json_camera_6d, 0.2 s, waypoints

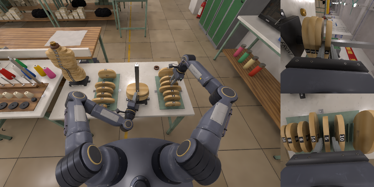R 259 -98 900, -26 55 80, -3 -83 56, 31. L -31 11 781, 23 -81 55, 0 -56 -83, 17. Base. Camera 787, 0 -56 -83
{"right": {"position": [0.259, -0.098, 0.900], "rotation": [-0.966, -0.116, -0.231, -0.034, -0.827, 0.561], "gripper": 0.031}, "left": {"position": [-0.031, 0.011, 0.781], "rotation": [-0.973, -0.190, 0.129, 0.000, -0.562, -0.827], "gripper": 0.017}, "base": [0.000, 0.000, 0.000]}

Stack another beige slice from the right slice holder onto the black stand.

{"right": {"position": [0.259, -0.098, 0.900], "rotation": [-0.966, -0.116, -0.231, -0.035, -0.827, 0.561], "gripper": 0.000}, "left": {"position": [-0.032, 0.011, 0.781], "rotation": [-0.973, -0.193, 0.126, 0.004, -0.561, -0.828], "gripper": 0.023}, "base": [0.000, 0.000, 0.000]}
